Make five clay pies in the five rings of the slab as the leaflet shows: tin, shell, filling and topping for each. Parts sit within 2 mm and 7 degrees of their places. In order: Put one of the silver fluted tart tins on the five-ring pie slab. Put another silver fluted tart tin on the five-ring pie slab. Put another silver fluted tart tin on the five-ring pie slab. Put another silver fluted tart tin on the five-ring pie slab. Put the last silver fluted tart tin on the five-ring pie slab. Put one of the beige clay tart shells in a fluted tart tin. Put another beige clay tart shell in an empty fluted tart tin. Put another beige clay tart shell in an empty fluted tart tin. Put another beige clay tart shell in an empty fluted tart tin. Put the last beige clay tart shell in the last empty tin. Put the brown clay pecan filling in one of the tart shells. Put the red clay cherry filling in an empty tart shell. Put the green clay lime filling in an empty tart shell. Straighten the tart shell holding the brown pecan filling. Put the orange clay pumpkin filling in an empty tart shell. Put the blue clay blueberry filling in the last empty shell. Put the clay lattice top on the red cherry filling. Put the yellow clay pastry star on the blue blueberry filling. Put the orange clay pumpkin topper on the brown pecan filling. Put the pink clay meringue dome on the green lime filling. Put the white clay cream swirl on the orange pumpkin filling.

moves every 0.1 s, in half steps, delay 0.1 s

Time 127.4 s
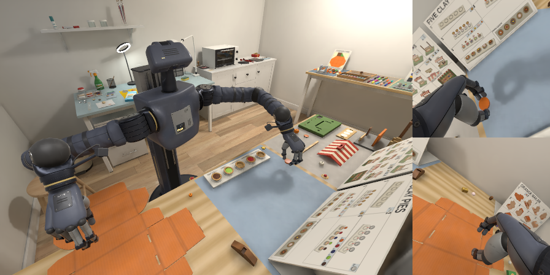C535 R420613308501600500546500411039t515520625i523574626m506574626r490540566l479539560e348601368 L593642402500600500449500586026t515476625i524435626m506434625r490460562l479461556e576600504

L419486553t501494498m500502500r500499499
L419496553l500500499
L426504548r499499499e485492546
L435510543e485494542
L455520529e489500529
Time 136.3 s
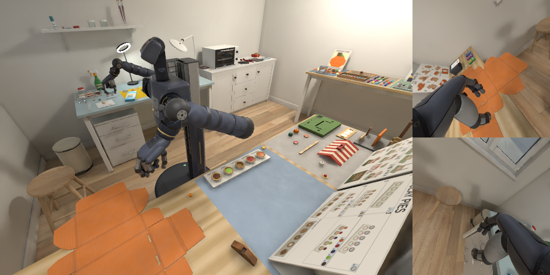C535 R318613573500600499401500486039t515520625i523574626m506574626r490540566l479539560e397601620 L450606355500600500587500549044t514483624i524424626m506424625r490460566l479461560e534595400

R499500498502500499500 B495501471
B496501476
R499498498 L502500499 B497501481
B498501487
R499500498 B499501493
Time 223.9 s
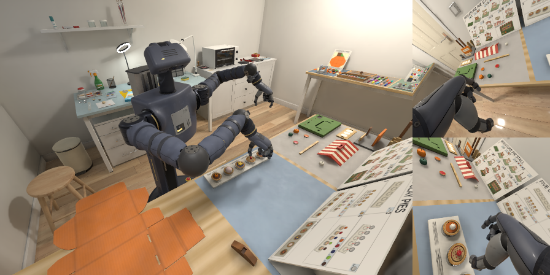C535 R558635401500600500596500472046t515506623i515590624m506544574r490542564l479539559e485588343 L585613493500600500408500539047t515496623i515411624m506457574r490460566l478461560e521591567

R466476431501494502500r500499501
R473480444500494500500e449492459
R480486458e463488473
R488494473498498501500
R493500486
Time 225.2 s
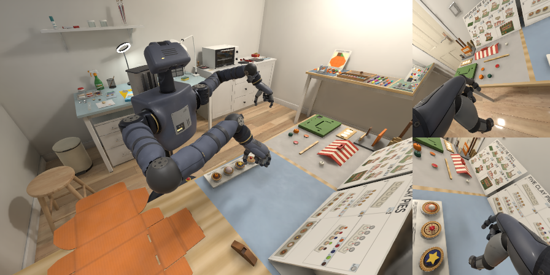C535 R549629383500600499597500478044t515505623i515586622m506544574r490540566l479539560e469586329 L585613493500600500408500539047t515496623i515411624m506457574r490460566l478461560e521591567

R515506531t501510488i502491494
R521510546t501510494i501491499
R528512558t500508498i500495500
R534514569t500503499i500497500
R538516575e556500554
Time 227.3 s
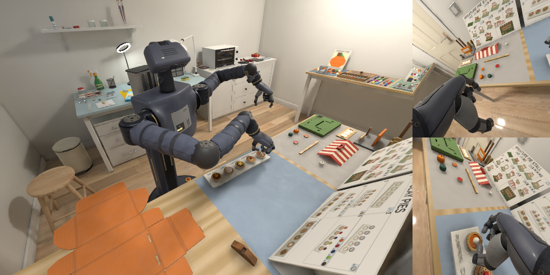C535 R567646419500600500598500478013t517527606i518566608m506543574r490540566l478539560e496593357 L585613493500600500408500539047t515496623i515411624m506457574r490460566l478461560e521590567

R500516500i500495500
R500508500t500502500i500495500
Rt500502500i500495500
Rt500503500i500495500
Rt500504500i500495500
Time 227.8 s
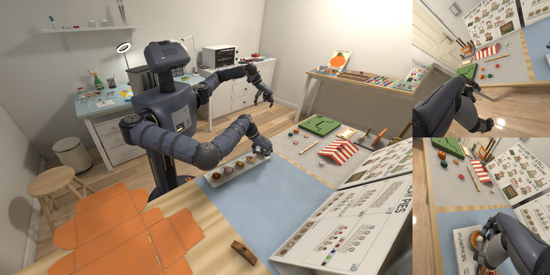C535 R567649419500600500597500478005t517531606i518559608m507543574r490540566l478539560e496595357 L585613493500600500408500539047t515496623i515411624m506457574r490460566l478461560e521590567

Rt500501499i500499499m500500499r500500499
Rt501502498i501497497m500500497r500500497l501500497
R500496500
R500492500t501503499i501495498m500500497r500500497
R500492500t500503499m500500497r500500497l500500498
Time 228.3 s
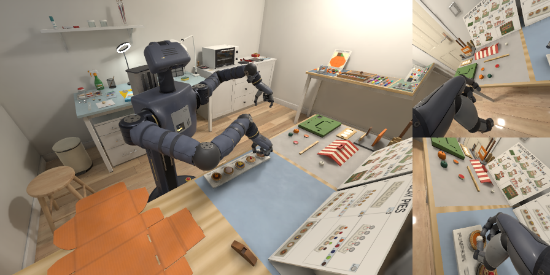C535 R567649419500600500597500478004t518532606i519559608m507544572r490540564l479539557e496595358 L585613493500600500408500539047t515496623i515411624m506457574r490460566l478461560e521590567

hold
Rm500500497r500500497l500500498
hold
Rm500500497r500501498l500501498
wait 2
R500502500t499502499i500498499
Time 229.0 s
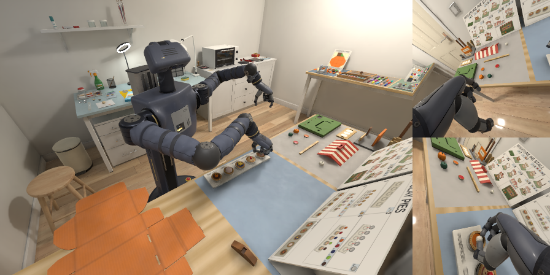C535 R567648419500600500597500478004t518532607i518559608m507544566r490541559l478540554e497595357 L585613493500600500408500539047t515496623i515411624m506457574r490460566l478461560e521590567

R500506500t500499500i500499500m500500501r500499500l500499501
Rt500498500i500502500
Rt501496501i500503500
R498494501t500496500i499506500m500500501r500500501
R498488501t499490500i498513499m500500504r500500502l501500502
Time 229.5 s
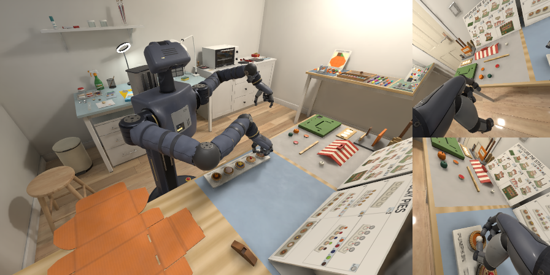C535 R567649419500600500597500478008t518529607i518561608m507544567r490540559l478539554e497595358 L585613493500600500408500539047t515496623i515411624m506457574r490460566l478461560e521590567

R499476498t497485504i497519503m500500505r500499503l501500504
R497466491t497484512i498523515m500500505r500500502
R485462471t498484515i499514515m500500503r500500502
R475464449m500500502r500500502l500500502
R466466430i500502502r500500502e459474440
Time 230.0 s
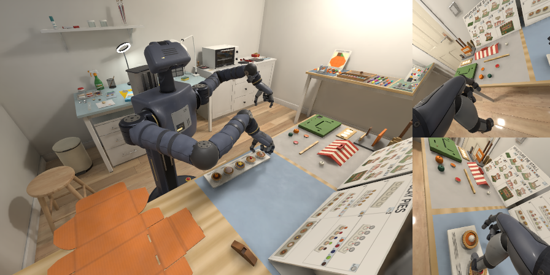C535 R565641415500600500597500478043t515507621i515588623m507543573r490540563l479539558e495592355 L585613493500600500408500539047t515496623i515411624m506457574r490460566l478461560e521590567

R462468418r500500502e447478430
R459470417e440482430
R460470419r500501501
R464472424
R467476433
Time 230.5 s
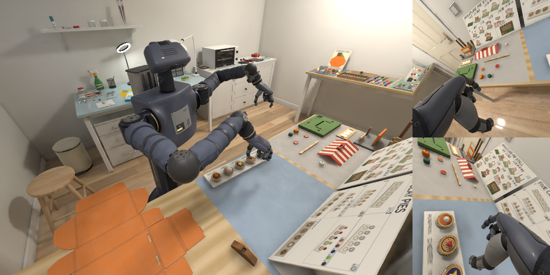C535 R555633394501600500597500478047t515505623i515589624m507543574r490540565l479539560e481587338 L585613493500600500408500539047t515496623i515411624m506457574r490460566l478461560e521590567

R474482446
R480486458
R488492474
R493498486
hold
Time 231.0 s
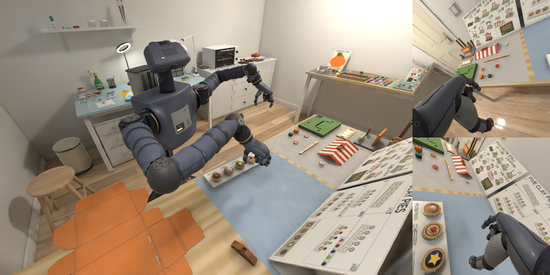C535 R549629383500600500598500478047t515504623i515589624m507543574r490540566l479539560e469586329 L585613493500600500408500539047t515496623i515411624m506457574r490460566l478461560e521590567

hold
hold
hold
hold
hold
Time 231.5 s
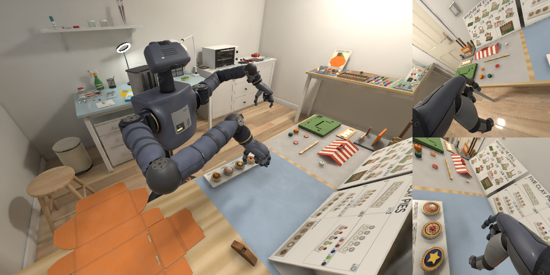C535 R549629383500600500598500478047t515504623i515589624m507543574r490540566l479539560e469586329 L585613493500600500408500539047t515496623i515411624m506457574r490460566l478461560e521590567

hold
hold
hold
hold
hold
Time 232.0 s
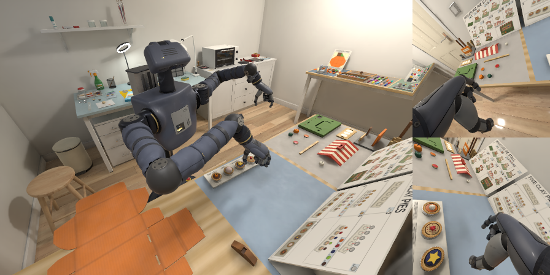C535 R549629383500600500597500478047t515504623i515589624m507543574r490540566l479539560e469586329 L585613493500600500408500539047t515496623i515411624m506457574r490460566l478461560e521590567

done
